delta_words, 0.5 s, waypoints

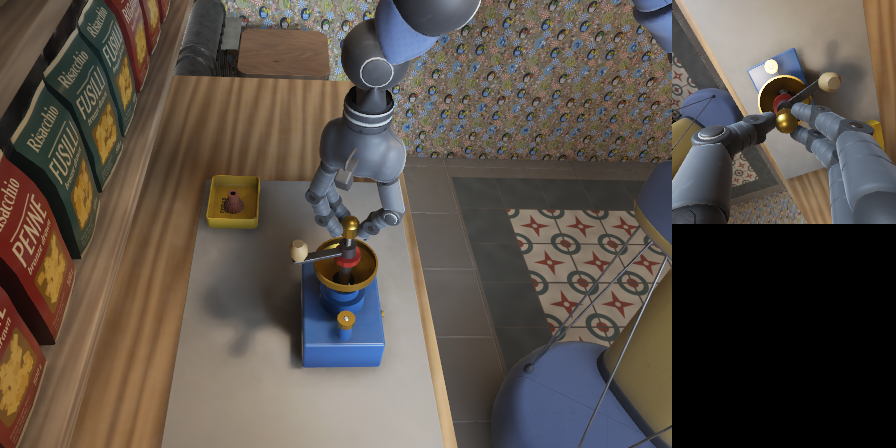R 64 576 559, -1 100 0, -91 -1 40, 16, tips 0 -20 176, 15 18 178, -15 19 178. Camera 843, 5 72 69, 100 -7 0

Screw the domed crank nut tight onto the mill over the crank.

R right 1 down 9 tipleft 1 close 15t500513495i500490496m500489496
